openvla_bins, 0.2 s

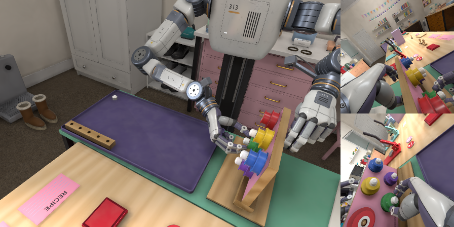R 220 80 661, 88 40 -27, -48 79 -38, 32, tips 15 23 124, 24 71 126, 6 69 126, -10 41 64, -22 39 58. L 298 68 554, -31 85 42, 43 -26 86, 46, tips 15 -16 124, 24 -77 125, 7 -77 125, -10 -40 66, -21 -39 59. Base. Camera 535, 6 -79 -60

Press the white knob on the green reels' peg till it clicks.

122 125 130 128 129 128 84 128 128 128 128 127 128 128 128 128 128 128 129 128 128 128 128 128 128 128 128 128 122 128 128 128 128 128 128 128 128 128 128 128 128 128 128 128 128 128 128
